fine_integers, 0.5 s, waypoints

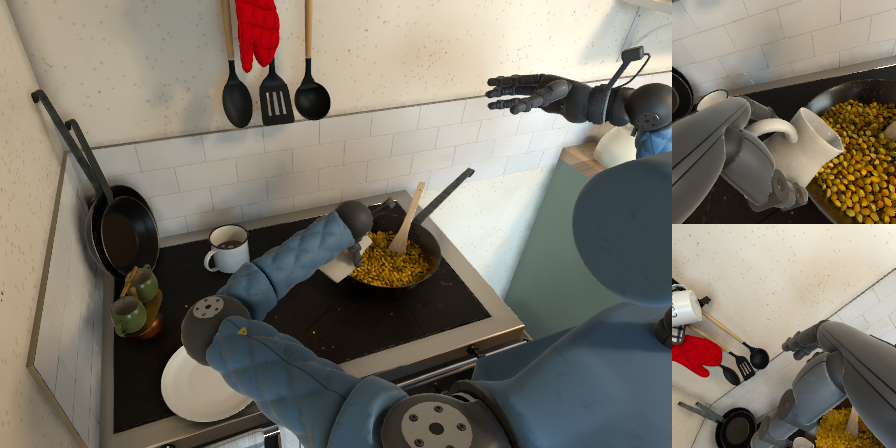R 514 -152 491, 30 93 -20, 94 -33 -9, 96, tips 17 -13 122, 29 106 124, 6 107 125, -18 107 121. L 583 113 137, 6 -32 -95, -93 -35 6, 64, tips 16 -7 124, 27 -85 125, 6 -90 124, -16 -86 121. Camera -94 414 803, 73 -30 -62, -36 -93 3
51410,-15245,49119,-16414,-10752,-12528,9600,1684,-1268,12194,2906,10594,12350,560,10698,12462,-1797,10677,12109,58340,11256,13705,23837,-16296,3357,6356,1637,-747,12353,2706,-8517,12460,560,-8990,12435,-1609,-8605,12138

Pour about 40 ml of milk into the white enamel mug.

51347,-15203,49156,-16409,-10762,-12535,9600,1682,-1267,12195,2905,10593,12350,560,10697,12462,-1797,10676,12109,58434,10972,13604,24764,-16833,1539,4860,2014,-4847,11457,2510,-6261,12164,560,-7511,12233,-1605,-8069,12040
